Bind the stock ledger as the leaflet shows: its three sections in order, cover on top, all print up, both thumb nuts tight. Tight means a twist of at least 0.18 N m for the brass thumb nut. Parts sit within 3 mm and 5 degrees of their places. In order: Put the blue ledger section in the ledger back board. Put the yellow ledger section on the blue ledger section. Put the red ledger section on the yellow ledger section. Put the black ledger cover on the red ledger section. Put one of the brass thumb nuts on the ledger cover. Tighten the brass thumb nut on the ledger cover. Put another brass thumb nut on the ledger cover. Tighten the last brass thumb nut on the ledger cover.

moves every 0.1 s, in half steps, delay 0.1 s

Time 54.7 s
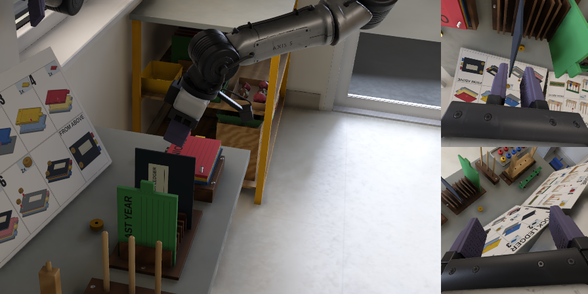C531 R414595515528557423428460444094e411615618 L491644499466594504482497402022e577579533

L490528502
L484540503
L482544503
L486540503
L490528502
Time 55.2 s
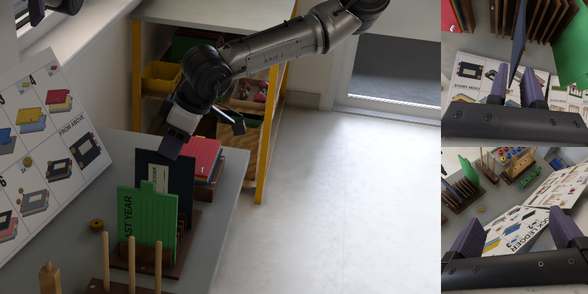C531 R414595515528557423428460444094e411615618 L488653499466594504482498402022e573583533

L494514499
hold
L500500500
L502500500500500500478
hold
L500502500
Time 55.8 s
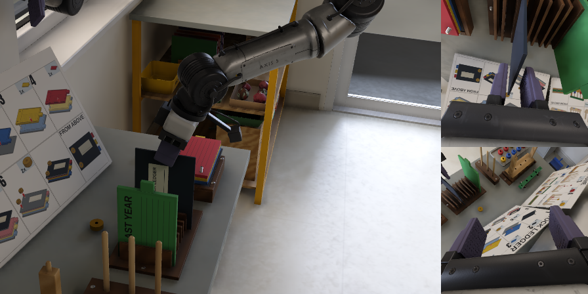C531 R414595515528557423428460444094e411615618 L487656499466594504482497402022e570585534

hold
hold
hold
hold
hold
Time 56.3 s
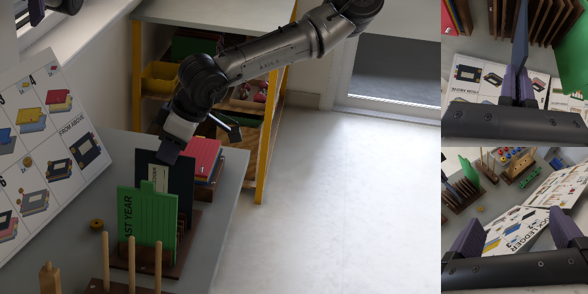C531 R414595515528557423428460444094e411615618 L487656499466594504482497402003e570585534

L500482500
L500462502
L500440500
L501428504498500500500e524470485
L504426520490500502500
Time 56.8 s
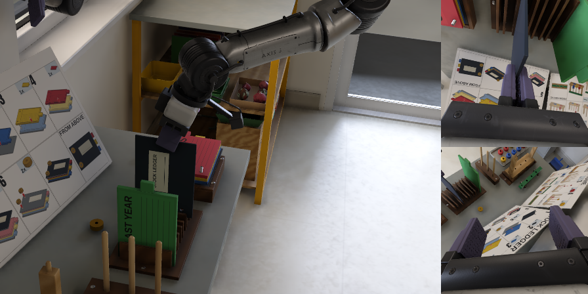C531 R414595515528557423428460444094e411615618 L487647500466594503482497402003e573583533

L510436541482500503500
L514462561474500505500
L513486569469500506500
L514500573465500507500
L514502573465500507500
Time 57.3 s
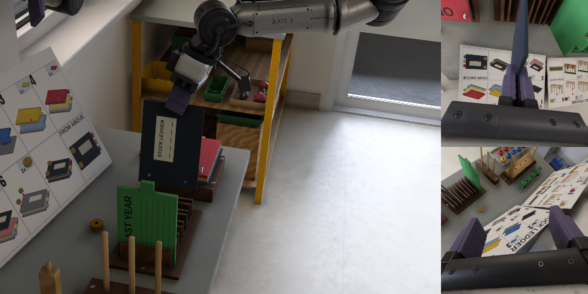C531 R414595515529557423428460444094e411615618 L490635513463591483483475405003e584580538

L514506573465500507500
L513508571465500507500
L513512569463500507500
L514516564463500507500
L514520563463500507500
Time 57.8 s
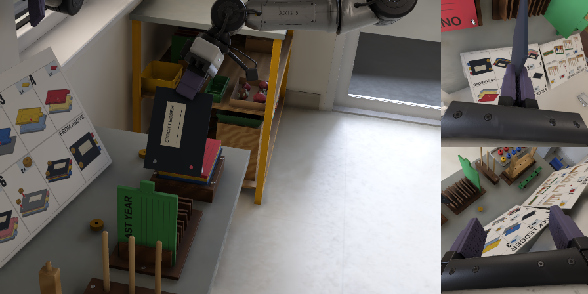C531 R414595515529557423428460444094e411615618 L493638532457578454485444418003e593587557

L512524561462500505500
L513530559464500505500e506522576
L511532557465500507500e503518571
L512536553463500507500e497518570
L510538551462500505500e492518565
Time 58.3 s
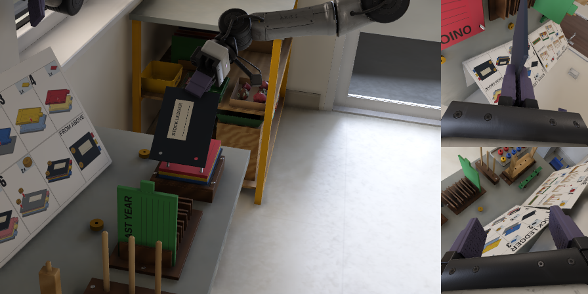C531 R414595515529557423428460444094e411615618 L497645548453556432490420441003e596593578

L511540549462500505500e486520556
L511540547463500507500e480520546
L511542545465500507500e472522536
L508544543464500505500
L507552537464500505500
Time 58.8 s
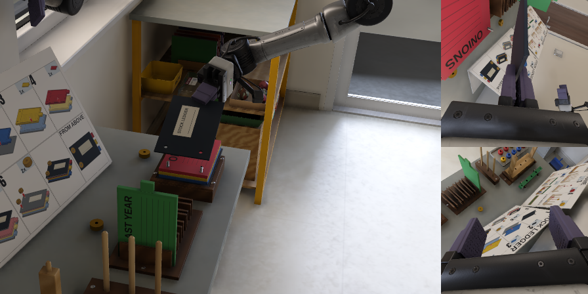C531 R414595515528557423428460444094e411615618 L500657561451528417495404471003e592599592

L506562533467500506500
L504566520472500505500
L500564508480500502500
L500550500490500500500
L502532498496500501500
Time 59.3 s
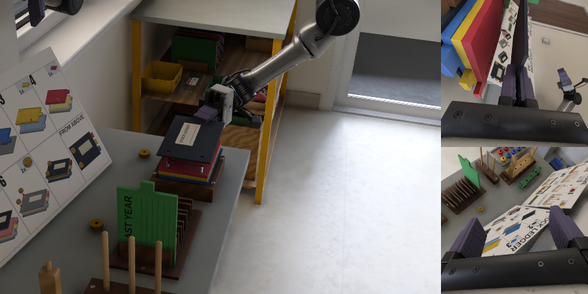C531 R414595515528557423428460444094e411615618 L501673567450504413499400496003e577607597

hold
L500504500
hold
hold
L500504500
L500506500
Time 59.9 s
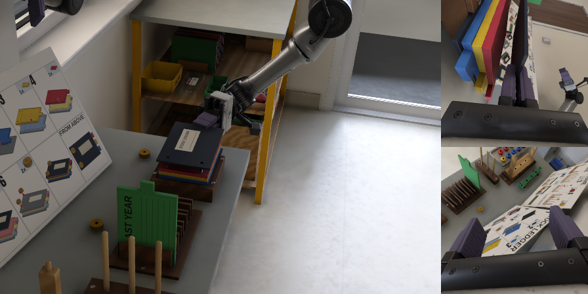C531 R414595515528557423428460444094e411615618 L501676567450503413500400496003e573609597

L500506500
L500504500504500499500
L500502500506500499500
L500500500506500499500
L500500500506500499500
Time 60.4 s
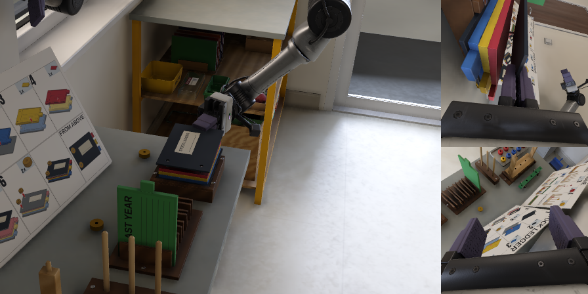C531 R414595515528557423428460444094e411615618 L501677567450506414499400494003e572609597

L500500498508500499500
L502500498506500499500
L502500500504500499500
L500500500
L500498500502500500500
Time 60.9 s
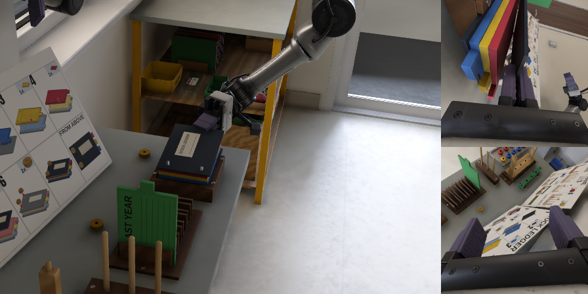C531 R414595515528557423428460444094e411615618 L501677566450511414498401488003e575608597

hold
L500500500
L500500500500500500510
hold
hold
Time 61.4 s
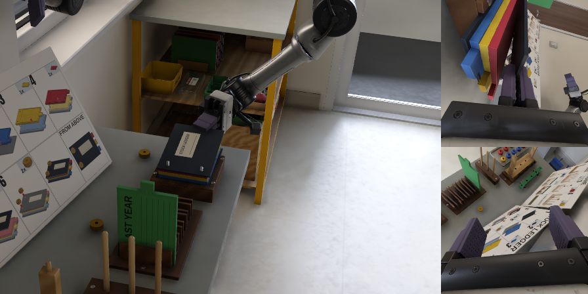C531 R414595515528557423428460444094e411615618 L501677566450512414498401487003e575608597

hold
hold
L501500508
L501500516
L502500520
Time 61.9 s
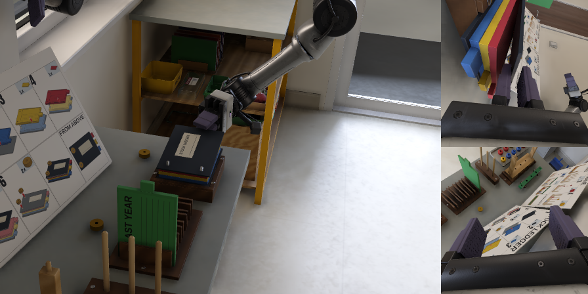C531 R414595515528557423428460444094e411615618 L501677567450512414498401487013e575608597

L503502518
L502506510
L501510504
L500514500
L500516498
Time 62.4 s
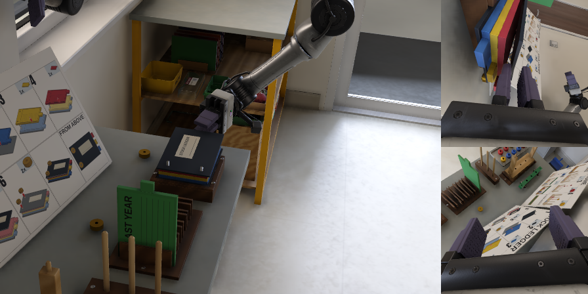C531 R414595515528557423428460444094e411615618 L502678570450512414498401487013e574608599

L499510496
hold
L501500508
L503498518502500502500
L503484518511498506500
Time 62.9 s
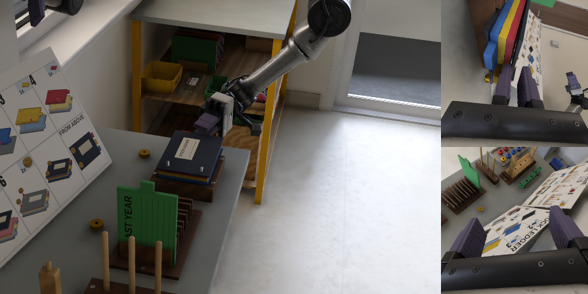C531 R414595515528557423428460444094e411615618 L502680571450512414498401487013e573609599

L501468508526494509535
L498452498544490516500
L489444496557484524500e562468494
L472456493566478528500
L455476488570472527500
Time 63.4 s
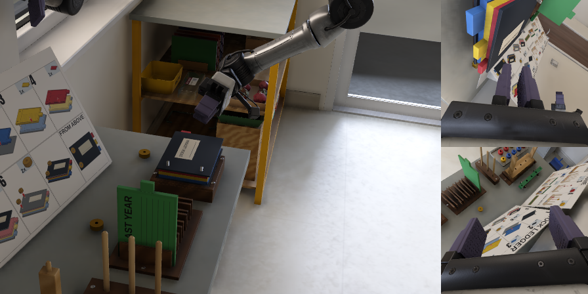C531 R414595515529557423428460444094e411615618 L501670572455537419514413453018e584603600

L444492484572466525500
L442498485572460523500e465520498
L442504485571454519500e452526495
L442506487568450516500e440528495
L443508488565446510500
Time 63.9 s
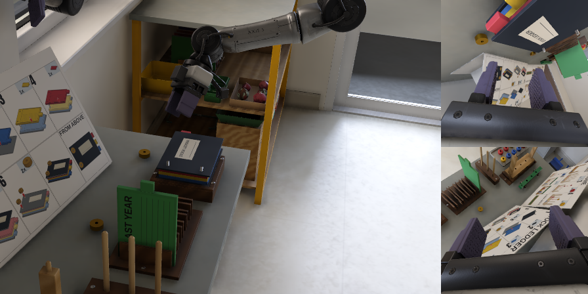C531 R414595515528557423428460444094e411615618 L486668568469575442553463424048e579606600

L445510488562444505500
L445512488559440501500
L447518490557438497500
L456542494549442493500
L469566498541448490500
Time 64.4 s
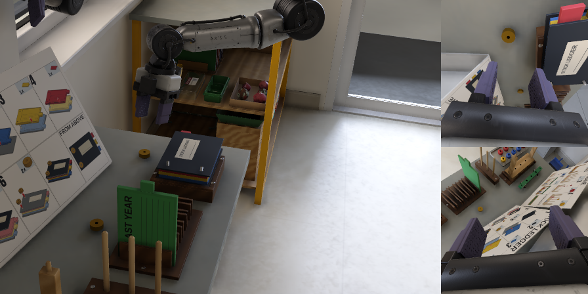C531 R414595515528557423428460444094e411615618 L471672565489597479589500454048e555614602

L486580501531460490500e431506491
L498578502521474492500
L504562501511484496500
L502542502507490497500
L500520502504494497500
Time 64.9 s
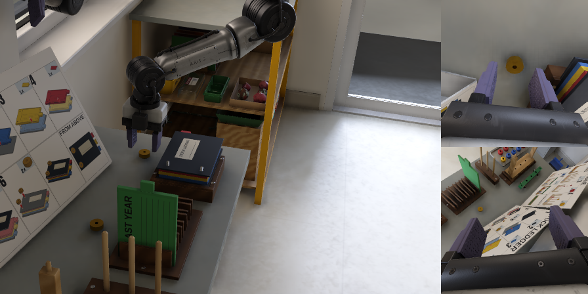C531 R414595515528557423428460444094e411615618 L469691565499600499598500481048e538615600

hold
hold
hold
L500510500500500500495
L500518500
L500518500
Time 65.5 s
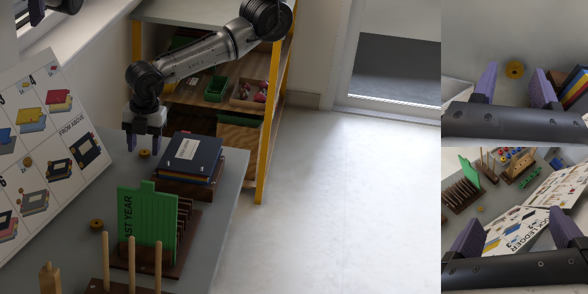C531 R414595515528557423428460444094e411615618 L469693565500600500599500483048e536615600

L500514500
hold
L500502500
hold
L500500500500500500460
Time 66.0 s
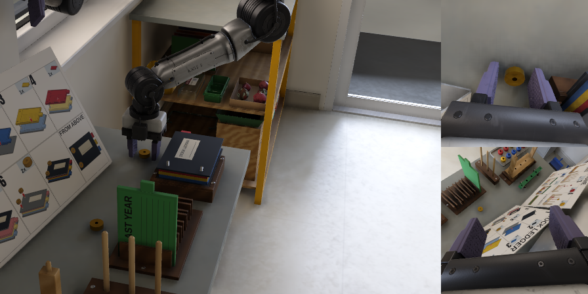C531 R414595515528557423428460444094e411615618 L469696565500600500599500483043e535615599

L500502500500500500460
L500502500500500500465
hold
hold
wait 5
L500482500500494500500
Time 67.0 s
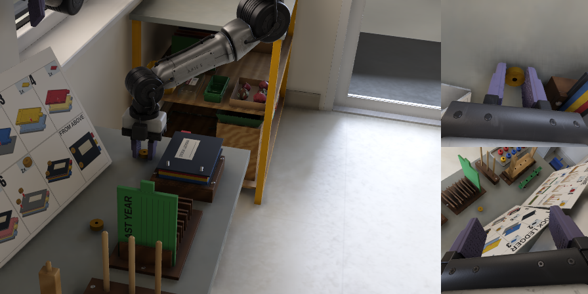C531 R414595515528557423428460444094e411615618 L469696565500600500599500483027e534615599

L500460500500486500500
L500434500500476500500
L502416498500466500500
L510406490500452500500e509496539
L522412477500440500500e505496538
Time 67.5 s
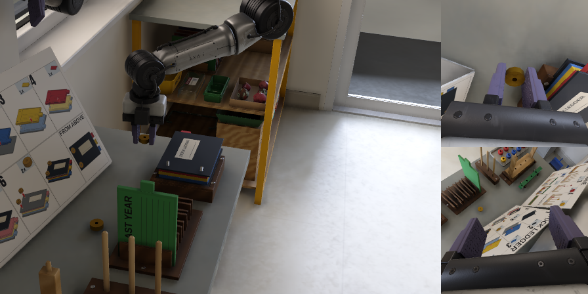C531 R414595515528557423428460444094e411615618 L469683565500600500600500500027e537615605

L543438457500426500500
L558468440500416500500
L569486432500412498500
L569492432500414498500
L569496434500414498500e478498502
